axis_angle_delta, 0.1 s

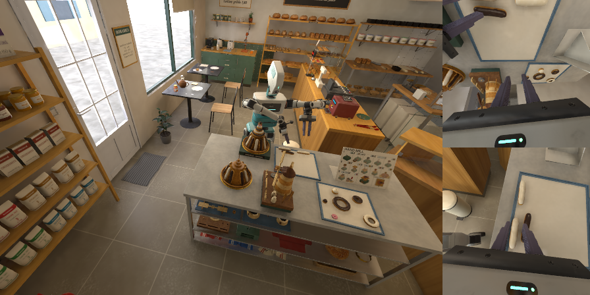R 464 129 124, 12 48 -87, 97 -25 -1, 34. L 594 198 299, 63 -7 -78, 10 100 0, 31. Base. Camera 1853 -672 1202, -77 8 -64, 6 100 5

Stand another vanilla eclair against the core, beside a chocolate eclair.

right position: 0.0 0.0 0.0; rotation: 0.47 -0.88 0.08 0.5
left position: 0.0 0.0 0.0
